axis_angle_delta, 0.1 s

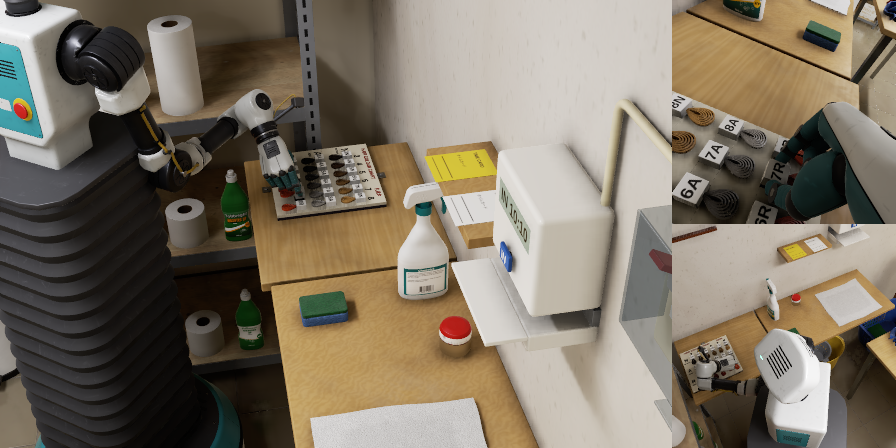R 388 -332 864, 18 -30 -94, -80 -60 4, 9, tips 15 29 124, 15 60 126, 7 45 63, -10 42 56, -22 42 51. Base. Camera -1178 -1364 2092, 70 42 -58, 48 -88 -5

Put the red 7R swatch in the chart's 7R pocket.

position: 0.0 0.1 -0.3; rotation: -0.02 0.46 -0.89 1.1; gripper: 0.0; thumb: 0.1 1.4 -0.4; index: 0.2 -1.4 -0.5; middle: 0.0 -0.1 0.1; ring: 0.0 0.0 0.1; little: 0.0 0.0 0.0
base: 0.0 0.0 0.0
